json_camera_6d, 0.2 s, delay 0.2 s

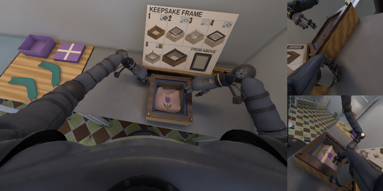R 257 -6 603, -5 40 92, -99 -14 1, 37, tips 15 21 124, 24 73 125, 7 72 125, -10 40 66, -21 39 60. L -12 -100 780, 12 30 95, -88 -41 24, 8, tips 15 -34 124, 24 -56 125, 6 -58 125, -10 -42 56, -22 -42 51. Base. Head 0 66. Camera 1467, 0 -41 -91
{"right": {"position": [0.257, -0.006, 0.603], "rotation": [-0.133, 0.907, -0.399, -0.990, -0.143, 0.005], "gripper": 0.037, "thumb": [0.015, 0.021, 0.124], "index": [0.024, 0.073, 0.125], "middle": [0.007, 0.072, 0.125], "ring": [-0.010, 0.040, 0.066], "little": [-0.021, 0.039, 0.060]}, "left": {"position": [-0.012, -0.100, 0.780], "rotation": [-0.456, 0.863, -0.218, -0.883, -0.406, 0.237], "gripper": 0.008, "thumb": [0.015, -0.034, 0.124], "index": [0.024, -0.056, 0.125], "middle": [0.006, -0.058, 0.125], "ring": [-0.010, -0.042, 0.056], "little": [-0.022, -0.042, 0.051]}, "base": [0.000, 0.000, 0.000], "head": [-0.001, 1.151]}

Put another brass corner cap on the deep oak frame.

{"right": {"position": [0.256, -0.006, 0.603], "rotation": [-0.133, 0.907, -0.399, -0.990, -0.143, 0.005], "gripper": 0.037, "thumb": [0.015, 0.021, 0.124], "index": [0.024, 0.073, 0.125], "middle": [0.007, 0.073, 0.125], "ring": [-0.010, 0.040, 0.065], "little": [-0.021, 0.039, 0.059]}, "left": {"position": [-0.014, -0.103, 0.766], "rotation": [-0.456, 0.863, -0.217, -0.883, -0.407, 0.236], "gripper": 0.000, "thumb": [0.016, -0.048, 0.120], "index": [0.022, -0.048, 0.123], "middle": [0.005, -0.052, 0.122], "ring": [-0.010, -0.043, 0.056], "little": [-0.021, -0.042, 0.051]}, "base": [0.000, 0.000, 0.000], "head": [0.001, 1.150]}
